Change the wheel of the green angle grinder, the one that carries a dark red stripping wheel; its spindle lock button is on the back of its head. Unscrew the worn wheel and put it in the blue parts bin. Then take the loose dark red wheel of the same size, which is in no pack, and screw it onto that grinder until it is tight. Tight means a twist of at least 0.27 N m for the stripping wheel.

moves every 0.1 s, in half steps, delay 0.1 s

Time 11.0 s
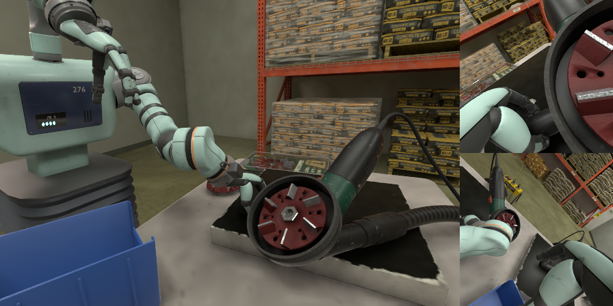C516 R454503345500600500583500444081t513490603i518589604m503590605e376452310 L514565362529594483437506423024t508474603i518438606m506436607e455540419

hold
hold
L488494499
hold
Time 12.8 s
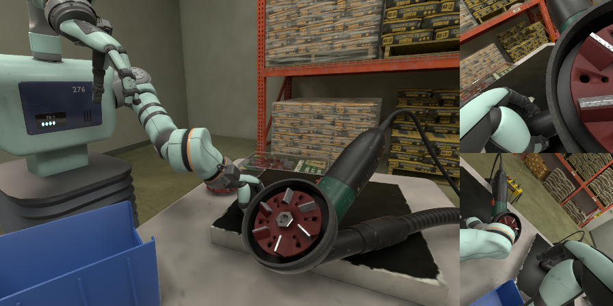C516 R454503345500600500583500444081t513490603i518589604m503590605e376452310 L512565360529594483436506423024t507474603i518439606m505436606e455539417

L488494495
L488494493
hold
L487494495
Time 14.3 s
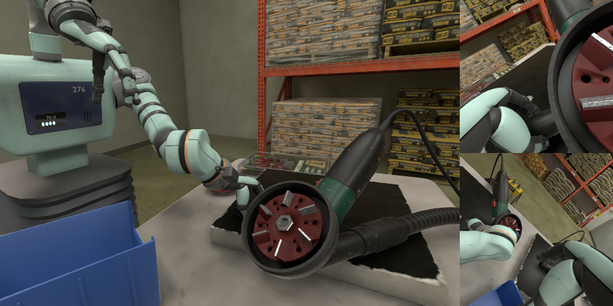C516 R454503345500600500583500444081t513490603i518589604m503590605e376452310 L512565359529594483437506423024t507474603i518439606m505436606e454538416

L485494492e506490495
hold
hold
hold
L488494493
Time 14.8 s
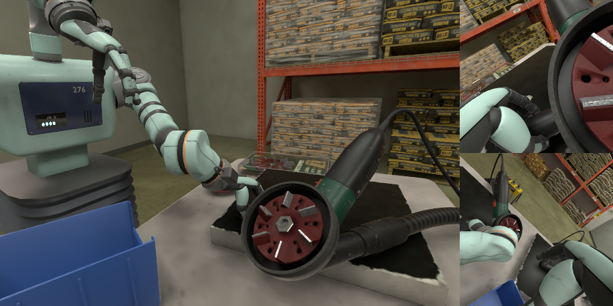C516 R454503345500600500583500444081t513490603i518589604m503590605e376452310 L511565358529594483437506423024t508474603i518439606m505436606e455537416

L487496491
hold
L486494494
hold
hold
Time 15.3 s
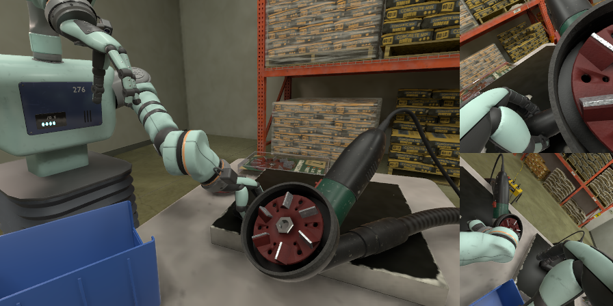C516 R454503345500600500583500444081t513490603i518589604m503590605e376452310 L511565357529594483437506423024t508474603i518439606m505436606e455536415

L496494502500500500500
hold
L493494499
hold
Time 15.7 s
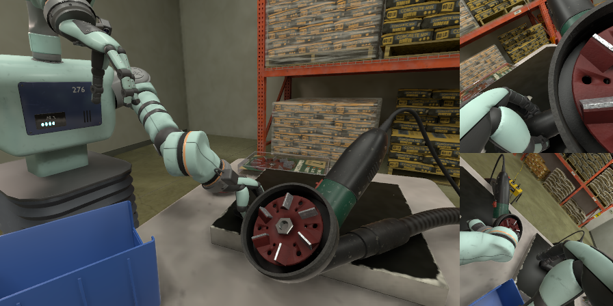C516 R454503345500600500583500444081t513490603i518589604m503590605e376452310 L512565358530594484437507423024t507475603i518440606m505437606e455536416

Rt500501501i500499501m500498500 Lt510467483i499528489m499518494
Rt500505501i500495501m500495500 Lt504485495i499512497m499508498
Rt500504501i500495501m500495500 Lt501500500i501500500m501500500
Rt500508501i500497500m500495500 Lt501501500i504499500m501499500
Ri500500499m500495500 Lt501502500i501499500m500499500
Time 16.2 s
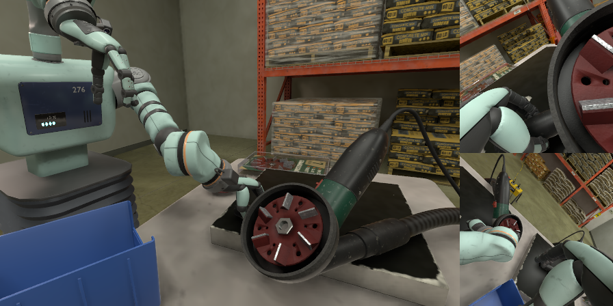C516 R454503345500600500583500444078t513493604i518582606m503586605e376452310 L512565358530594484437507423027t506475603i517438606m505435606e455536416

Rt500505500i500502499m500495500 Lt500503500m500500499
Rt500504500m500495500 Lt500505500i500499499m500499499
Rt500504500i500503498m500495500 Lt503513501i500495499m499495499
Rt500504500i500504498m500495500 Lt504512501i499495499m498494499
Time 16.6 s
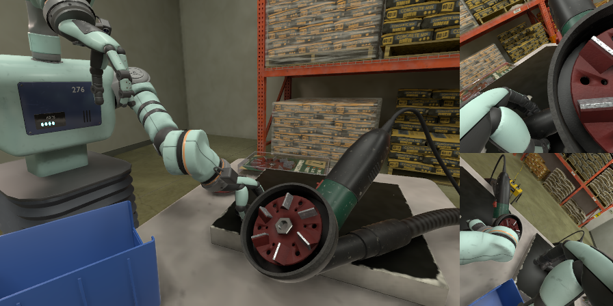C516 R454503345500600500583500444068t513500605i517579607m503580605e376452310 L511565357530594483437506423033t507478603i518433606m506431607e455536415

Rt500504500i500508498m500495500 Lt504509501i499496499m498496498
Rt500504500m500495500 Lt503504500m497498498
Rt500504500m500495500 Lt502501500m498500499
Rt500504500m500495500 Li500501500m498501500
